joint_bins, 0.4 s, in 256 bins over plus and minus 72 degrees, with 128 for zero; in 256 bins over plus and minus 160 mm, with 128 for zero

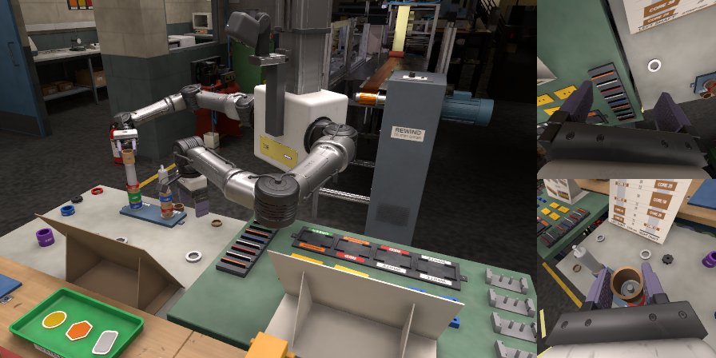R joints 68 86 -84 77 -21 76 -101, 446 -542 289, 28 85 -44, 95 -31 0, 45. L joints 86 25 -84 111 89 -96 86, 446 44 309, 0 0 -100, 0 -100 0, 94. Torso joints 392. Base. Camera 862 931 865, -56 -70 -44, -79 61 2

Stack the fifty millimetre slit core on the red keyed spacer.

125 126 127 126 130 127 124 91 128 128 128 128 128 128 128 255 128 128 128 128
